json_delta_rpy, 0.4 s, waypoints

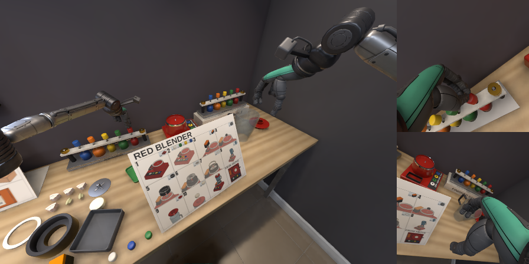R 495 -219 367, -1 1 -100, 97 26 -1, 63, tips 15 7 125, 24 85 125, 6 85 125, -10 40 66, -22 39 59. L 683 377 151, 1 -1 -100, -90 -43 -1, 0, tips 16 -43 124, 24 -52 125, 6 -48 125, -10 -42 58, -22 -41 53. Base. Head 0 36. Camera 108 -1 571, 78 0 -63, 0 -100 0

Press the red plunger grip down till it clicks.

{"right": {"position": {"x": 2.5, "y": 1.5, "z": -0.5}, "rotation": {"roll": -0.1, "pitch": 0.1, "yaw": 0.0}, "thumb": {"thumb_x": 0.1, "thumb_y": -0.3, "thumb_z": 0.0}, "index": {"index_x": 0.0, "index_y": -0.3, "index_z": 0.0}, "middle": {"middle_x": 0.0, "middle_y": 0.2, "middle_z": 0.0}, "ring": {"ring_x": -0.1, "ring_y": 0.0, "ring_z": 0.0}, "little": {"little_x": 0.3, "little_y": -0.1, "little_z": 0.0}}, "left": {"position": {"x": 0.1, "y": 0.8, "z": 15.4}, "rotation": {"roll": 0.1, "pitch": 0.4, "yaw": 0.0}, "grip": 0.08, "thumb": {"thumb_x": -0.5, "thumb_y": 10.3, "thumb_z": 0.6}, "index": {"index_x": 0.3, "index_y": -9.4, "index_z": 0.4}, "middle": {"middle_x": 0.7, "middle_y": -13.0, "middle_z": 0.8}, "ring": {"ring_x": 0.0, "ring_y": 2.1, "ring_z": 4.1}, "little": {"little_x": 0.5, "little_y": 1.4, "little_z": 3.6}}, "base": {"forward": 0.0, "left": 0.1, "turn_left": 0.0}, "head": {"pan": -0.2, "tilt": -0.2}}
